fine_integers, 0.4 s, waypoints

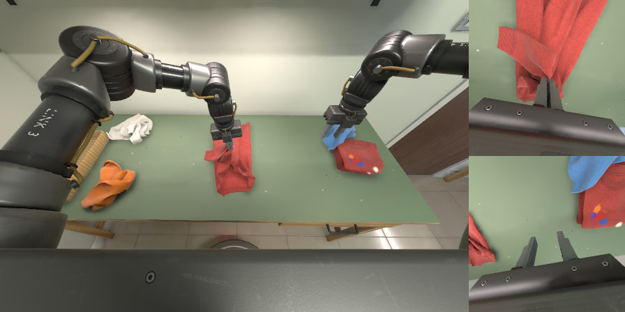R 546 -373 968, 0 0 -100, -1 -100 0, 40. L 537 18 905, 0 -12 -99, 8 -99 12, 3. Base. Head 0 54. Camera 123 0 1415, 58 0 -81, 0 -100 0
54585,-37307,96767,-31399,120,25,4047,53671,1805,90483,30176,1180,-74,289,0,0,0,11,9509

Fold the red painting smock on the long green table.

54570,-37304,96755,-31414,136,-4,4047,53814,-1723,87172,29922,1156,-81,127,1,0,1,27,9499
